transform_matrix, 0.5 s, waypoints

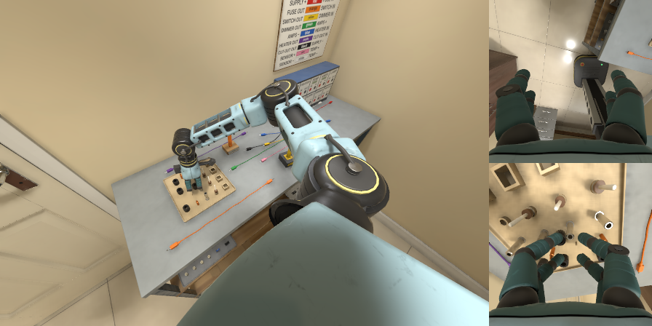R 487 -219 59, 5 8 -100, -84 54 0, 21, tips 19 -18 131, 19 18 131, -19 18 131, -19 -18 131. L 391 270 327, 0 0 -100, 0 -100 0, 112, tips 19 66 131, 19 -66 131, -19 -66 131, -19 66 131. Base. Head -52 50. Camera 102 -60 619, 40 -51 -76, -78 -62 0
right matrix: -0.534 -0.844 0.047 0.487 -0.840 0.536 0.082 -0.219 -0.095 0.005 -0.996 0.059; gripper: 0.021; thumb: 0.019 -0.018 0.131; index: 0.019 0.018 0.131; middle: -0.019 0.018 0.131; ring: -0.019 -0.018 0.131
left matrix: 1.000 0.001 -0.002 0.391 0.001 -1.000 -0.001 0.270 -0.002 0.001 -1.000 0.327; gripper: 0.112; thumb: 0.019 0.066 0.131; index: 0.019 -0.066 0.131; middle: -0.019 -0.066 0.131; ring: -0.019 0.066 0.131
base: 0.000 0.000 0.000
head: -0.901 0.864

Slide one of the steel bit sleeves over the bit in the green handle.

right matrix: -0.534 -0.844 0.052 0.487 -0.840 0.536 0.084 -0.219 -0.099 0.001 -0.995 0.046
left matrix: 1.000 0.001 -0.003 0.391 0.001 -1.000 0.000 0.270 -0.003 0.000 -1.000 0.327
head: -0.899 0.865
